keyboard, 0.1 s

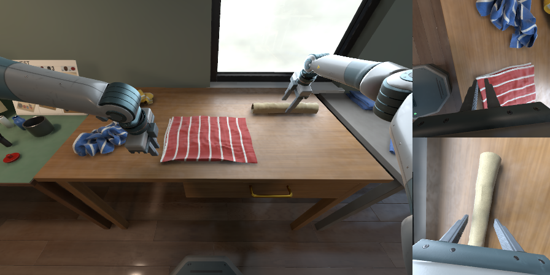R 439 474 720, 0 95 31, 0 31 -95, 76. L -190 440 371, 0 96 28, 0 -28 96, 20. Base. Head 0 45. Camera 1329, 0 71 70, 100 0 0

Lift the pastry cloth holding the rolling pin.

R> f5 w1
